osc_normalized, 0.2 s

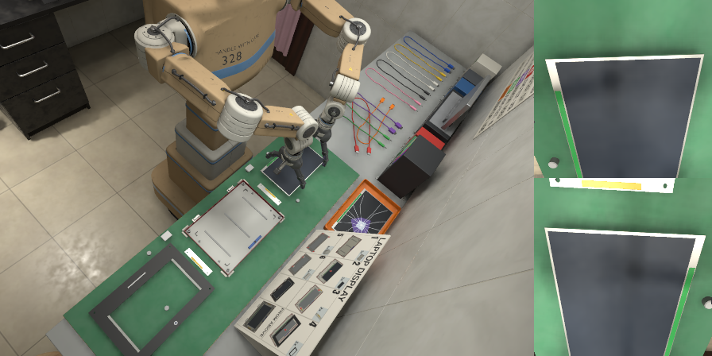R 424 -71 52, 0 14 -99, -100 0 0, 126, tips 0 -85 140, 0 84 140. L 423 69 53, -1 -14 -99, 100 0 -1, 126, tips 0 85 139, 0 -85 140. Base. Camera 599 -690 1012, -18 49 -85, 74 64 21

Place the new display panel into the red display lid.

[0.014, -0.014, -0.116, 0.000, 0.000, 0.000, -1.00, 0.000, 0.000, 0.000, 0.000, 0.000, 0.000, 0.014, -0.013, -0.118, 0.000, 0.000, 0.000, -1.00, 0.000, 0.000, 0.000, 0.000, 0.000, 0.000, 0.000, 0.000, 0.000]
